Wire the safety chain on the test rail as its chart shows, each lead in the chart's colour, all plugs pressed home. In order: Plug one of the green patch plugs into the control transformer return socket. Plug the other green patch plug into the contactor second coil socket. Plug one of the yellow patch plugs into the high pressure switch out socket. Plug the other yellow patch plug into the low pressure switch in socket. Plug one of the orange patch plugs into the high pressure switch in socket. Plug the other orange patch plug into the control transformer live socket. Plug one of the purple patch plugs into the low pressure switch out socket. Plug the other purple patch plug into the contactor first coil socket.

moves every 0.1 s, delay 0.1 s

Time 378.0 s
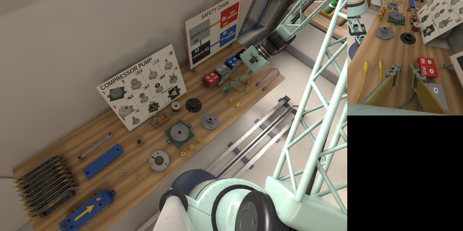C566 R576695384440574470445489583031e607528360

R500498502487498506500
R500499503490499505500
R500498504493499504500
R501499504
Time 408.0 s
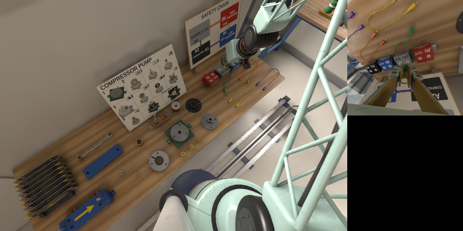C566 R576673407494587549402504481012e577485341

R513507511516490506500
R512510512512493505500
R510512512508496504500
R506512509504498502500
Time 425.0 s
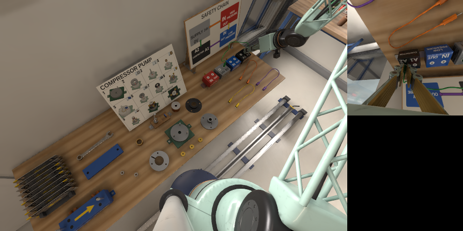C566 R620686445479581555405497468010e614513349

R501498500501500500511
hold
hold
hold
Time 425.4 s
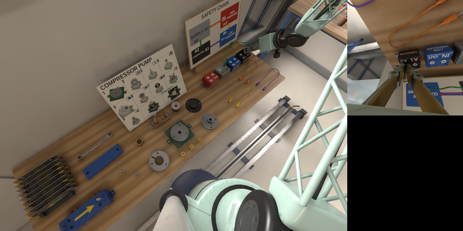C566 R620686445479580556405497468022e614513349

hold
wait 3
R502490494500501500500
R504480488500502499500
R503473485498507496500
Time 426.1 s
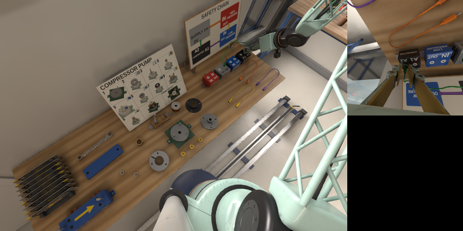C566 R620685444479580556405497469022e614512348

R501476485495512493500
R496481484493515491500
R495485482491515491500
R492489478489515492500
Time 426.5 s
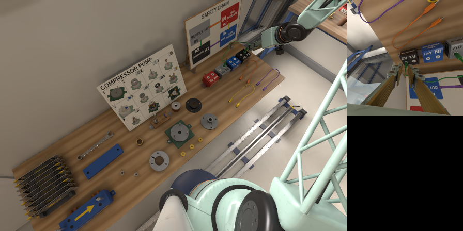C566 R621674437496584554401505485022e602496343

R489491475487514494505
R487493473487512495500
R489497476488510497500
R488501477488508498500
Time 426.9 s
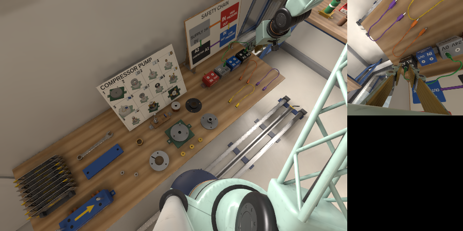C566 R618670428510591541401510501027e592489341

R487501474488508500506
R482502467485510502500
R481503462483511503505
R480505461482511504500
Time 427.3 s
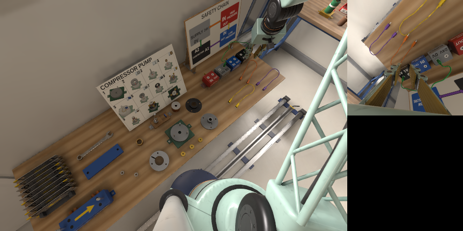C566 R611670415514597521402511514036e583486340

R480506461482510505505
R481508462482510506500
R481508464482509507504
R482510465481509508500
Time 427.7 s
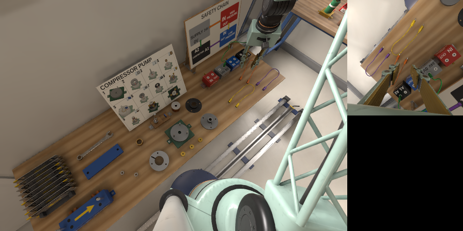C566 R604672401510600499403510524043e581487342

R483510466482509509504
R484511468482509509500
R486511470483509510503
R487512473483510510500
